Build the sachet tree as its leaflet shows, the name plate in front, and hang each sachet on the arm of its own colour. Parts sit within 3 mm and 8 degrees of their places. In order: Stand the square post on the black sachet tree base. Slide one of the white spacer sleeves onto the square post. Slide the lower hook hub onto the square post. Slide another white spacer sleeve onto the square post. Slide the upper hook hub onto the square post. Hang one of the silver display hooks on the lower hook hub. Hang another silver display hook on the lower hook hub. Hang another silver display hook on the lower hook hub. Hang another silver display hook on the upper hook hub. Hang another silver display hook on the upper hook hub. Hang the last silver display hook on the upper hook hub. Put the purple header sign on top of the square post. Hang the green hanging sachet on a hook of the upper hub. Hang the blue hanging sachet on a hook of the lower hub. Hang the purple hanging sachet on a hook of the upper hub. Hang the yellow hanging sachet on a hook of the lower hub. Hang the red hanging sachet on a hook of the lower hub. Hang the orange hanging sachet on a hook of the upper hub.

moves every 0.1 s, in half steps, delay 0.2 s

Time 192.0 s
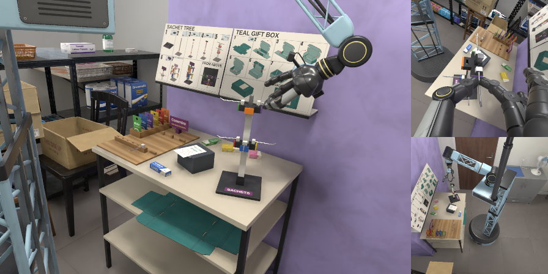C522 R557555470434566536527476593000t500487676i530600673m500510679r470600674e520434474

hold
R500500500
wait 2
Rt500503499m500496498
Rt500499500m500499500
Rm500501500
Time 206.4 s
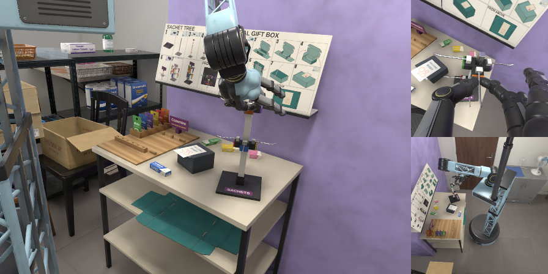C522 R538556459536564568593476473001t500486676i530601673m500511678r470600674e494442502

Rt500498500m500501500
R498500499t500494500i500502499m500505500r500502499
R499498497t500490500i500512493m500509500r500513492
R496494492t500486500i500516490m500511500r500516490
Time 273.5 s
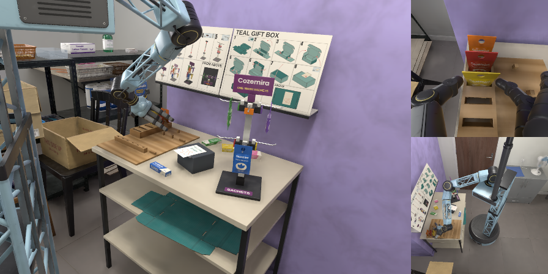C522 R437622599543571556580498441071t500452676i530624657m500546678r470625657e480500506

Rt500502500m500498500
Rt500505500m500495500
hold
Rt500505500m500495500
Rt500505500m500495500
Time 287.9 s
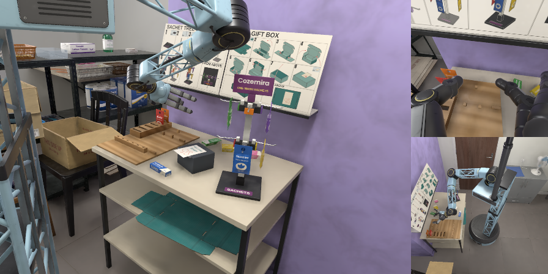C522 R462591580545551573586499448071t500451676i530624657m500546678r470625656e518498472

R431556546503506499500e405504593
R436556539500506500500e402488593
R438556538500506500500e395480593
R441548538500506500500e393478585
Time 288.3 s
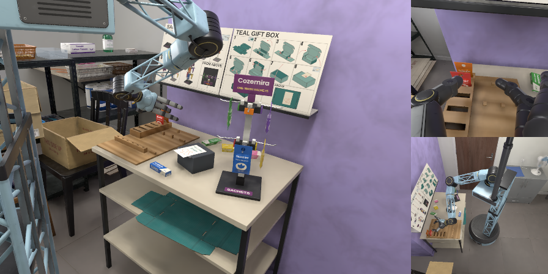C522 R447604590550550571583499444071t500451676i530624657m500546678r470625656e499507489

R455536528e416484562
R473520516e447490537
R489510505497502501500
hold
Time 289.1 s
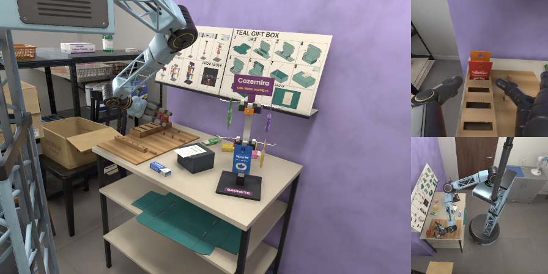C522 R436613598553550569580498440071t500451676i530624657m500546678r470625656e476503507

R502502504e497492505
R507504507e489484512
R515510517e482480517
R522516524e485488512
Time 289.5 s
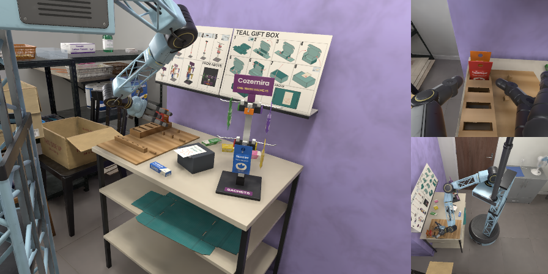C522 R436614598552550569580498440071t500451676i530624657m500546678r470625656e475503507

R523520527
R521518523
R516516520e491500503
R515512517e487492508
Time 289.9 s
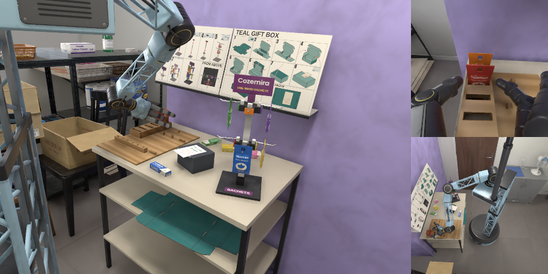C522 R440617603553550569580498440071t500451676i530624657m500546678r470625656e472501509

R508508513e481486514
R504504508e485484512
Re493488507
hold
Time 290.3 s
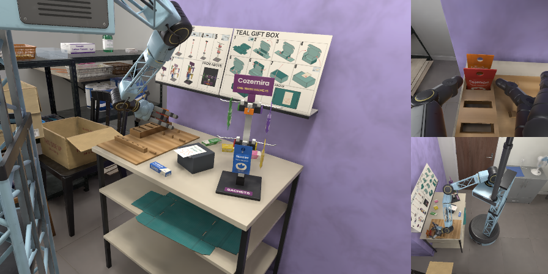C522 R442619606552550569580498440071t500451676i530624657m500546678r470625656e470500511

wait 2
Rt500502500m500498500
Rt500505500m500495500
hold
Rt500505500m500495500
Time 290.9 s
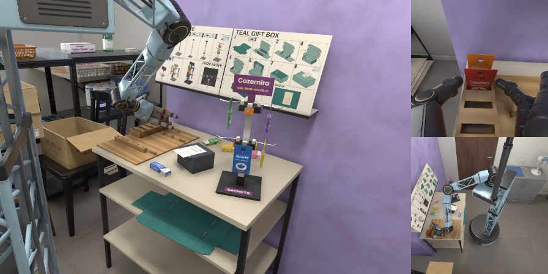C522 R442619606552550569580498440070t500452676i530624657m500546678r470625656e469499512

Rt500505500m500495500
Rt500505500m500495500
Rt500505500m500495500
Rt500501500m500499500r500499501
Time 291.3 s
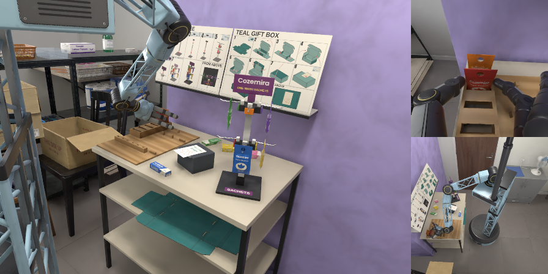C522 R442619606552550569580498440059t500457676i530624657m500540678r470625656e469499512

Rt500503499i500498502m500495499r500497503
Rt500505499i500493506m500491498r500493506
Ri500493506r500493506
Rt500506499i500492506m500491498r500492506
R501498498i500492506r500492506
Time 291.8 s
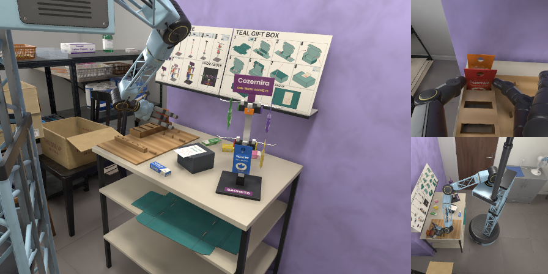C522 R442619606552550569580498440055t500459676i530621660m500538678r470621660e469499512

R501492498i500492506m500492499r500492506
R500484500t500506499i500492505r500492505
R500474500i500492505r500492505
R498468499i500492505m500492499r500492505
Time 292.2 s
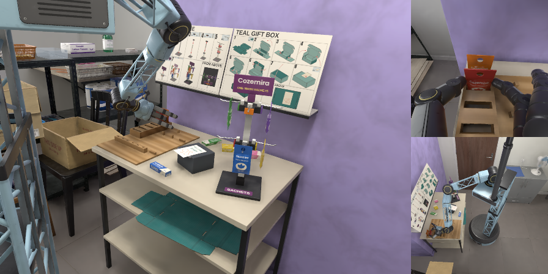C522 R443619606552550569580498440053t500460675i530612667m500537677r470612667e469499512

R500464500i500492505r500492505
R502464497i500492505r500492504
R512470479500502500500
R522478457500506500500
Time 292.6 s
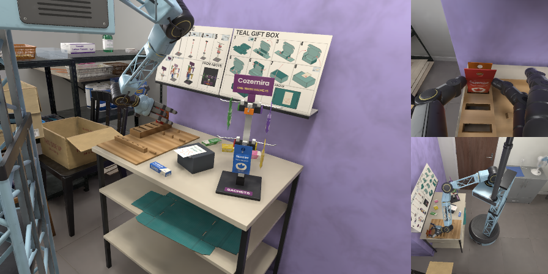C522 R443612606552550569580498440053t500460675i530602673m500536678r470602673e471494512

R534480434500510500500i500499500r500496502
R543482418500512500500
R551482402500514500500
R555482395500516500500i500498501
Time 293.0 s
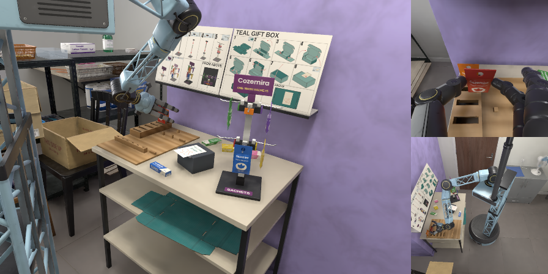C522 R447608597555550567578499437052t500460675i530598676m500536678r470597676e477490511

R558480392501518498500
R557482389501520498500
R558484387499522497500
R558484387498524499500
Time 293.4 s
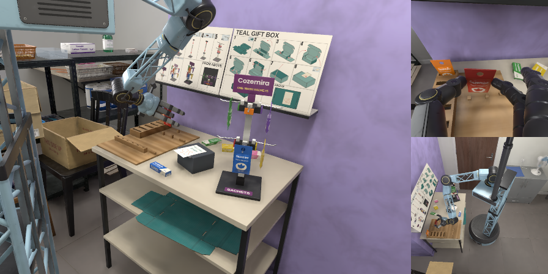C522 R458604576561550561571499429052t500460675i530596676m500536678r470595677e489486504

R557482389500524500500
R557482389501526498500
R559482390499526497500
R559484390499528497500
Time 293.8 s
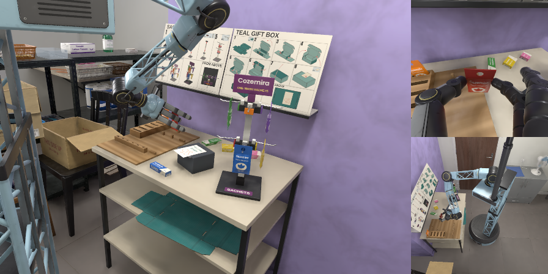C522 R470600553569550551560500420052t500460675i530596676m500536678r470595677e501485496

R559482390498532499500
R557484389498534499500e545510446
R556486391498538499500e523480479
R556488391499544497500e498448518
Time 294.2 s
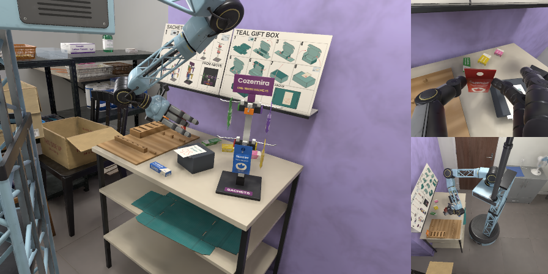C522 R482597531578550537543499410052t500460675i530596676m500536678r470595677e511486485

R557490393499552497500e482432538
R558496395498560499500e478436536
R561506394498562499500e477440535
R561514394498558499500e487454520
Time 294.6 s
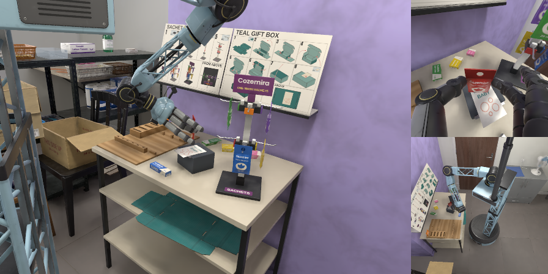C522 R493595509586550513515500401052t500460675i530596676m500536678r470594677e513478485

R554518401497544501500e513480487
R549516412497530501500e532502463
R538514436497518501500e532508463
R522508464498510499500e519504479
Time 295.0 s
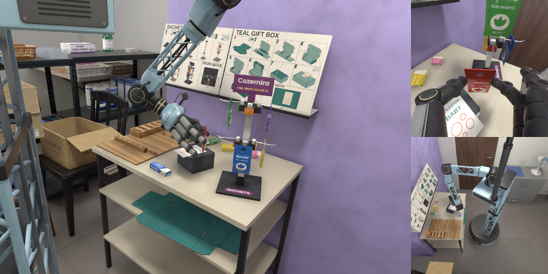C522 R505597488585550484482499402052t500460675i530596676m500536678r470594677e512469488

R507502486e508500491
R501500496500502500500e502502497
R501500498e499498502
Re500500500
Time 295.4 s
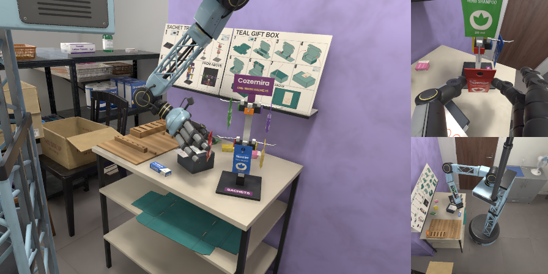C522 R509599481584549479476499403052t500460675i530596676m500536678r470594677e516470483

hold
hold
hold
R504498501
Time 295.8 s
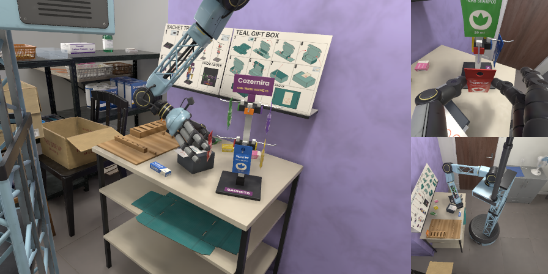C522 R509599481584549478476499403052t500460675i530596676m500536678r470594677e516470483

R509496501
R520490499
R527490499
R531494497
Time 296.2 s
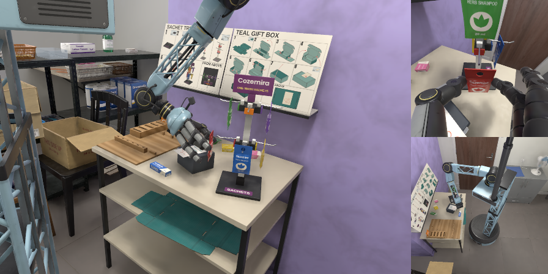C522 R510598481584549478476499403052t500460675i530596676m500536678r470594677e516469482

R531502494
R534504492
R537504491
R536504493
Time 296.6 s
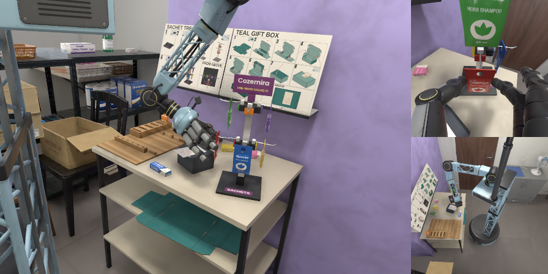C522 R516597480584549478476499403052t500460675i530596676m500536678r470594677e519466480

R530504491
R521504494
R511502498
hold
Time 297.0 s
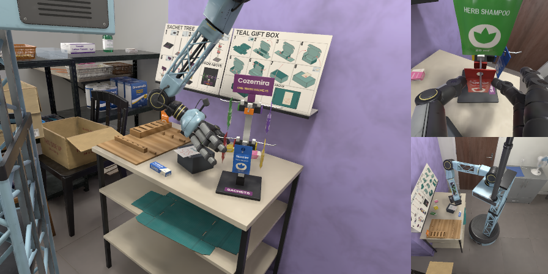C522 R523598478584549478475499403052t500460675i530596676m500536678r470594677e521465477

R501500498
hold
hold
hold
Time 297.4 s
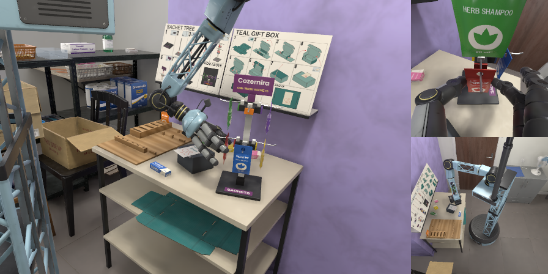C522 R524599478584549478476499403052t500460675i530596676m500536678r470594677e521464476

Rt500503500m500496500
Rt500501500m500499500
Rt500499500m500501500
Rt500499500
Rt500498500m500501500
hold
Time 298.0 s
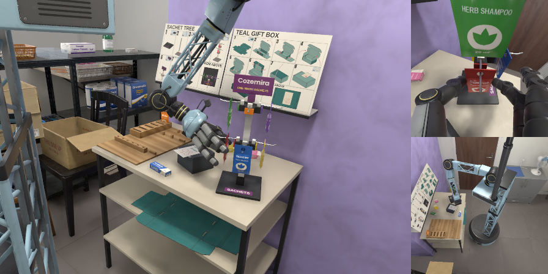C522 R524599478584549478476499403054t500460676i530596676m500538678r470594677e522464476

R499500502t500495500i500502499m500505500r500502499
R497500501t500491500i500515491m500509500r500516491
R489498502t500493500i500521488m500507500r500519489
R481496504t500496500i500522486r500519488
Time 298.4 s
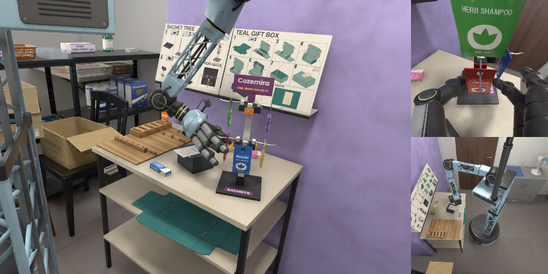C522 R524599478584549478476499403058t500458676i530596676m500539678r470595677e521464476

R469494506t500499500i500515489r500515489
R462492511i500507494r500512491
R450494524500496500500i500505496r500509493
R443496542500494500500i500505496
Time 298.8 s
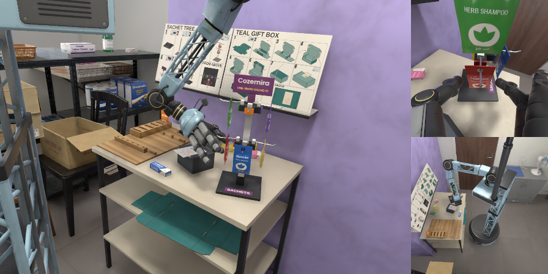C522 R521598479584549478476499403071t500451676i530619662m500546678r470615664e520465478

R436500563500488500500
R434502581500484500500
R432508594500478500500i500502498
R432510602500476500500
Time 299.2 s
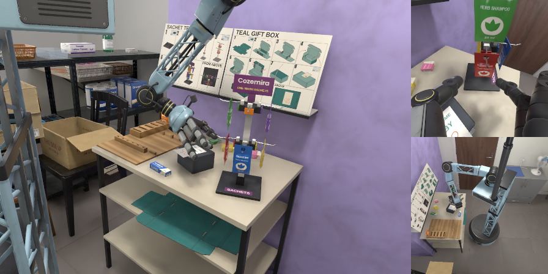C522 R510597487585550482480499402071t500452676i530623658m500546678r470624657e514467485

R435512605500474500500
R436514607500472500500
R437516609502470501500i500503497
R437516609502470501500
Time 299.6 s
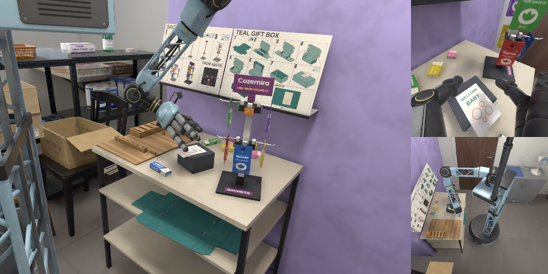C522 R496599507587549495495498400071t500452676i530623659m500546678r470624657e502470497

R440516609502468501500
R441516607500468500500
R441518607502466501500
R439518606502466501500
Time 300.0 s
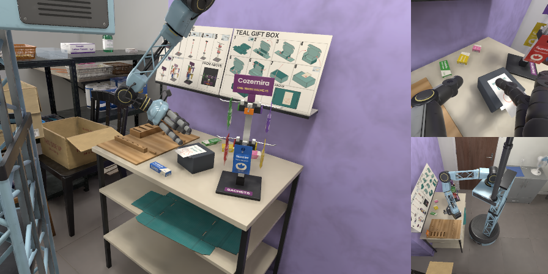C522 R483602529586549512515498401071t500452676i530622659m500546678r470624657e488472508

R441520607502464501500
R441518607502464501500
R441518607502464501500
R441518607501464503500
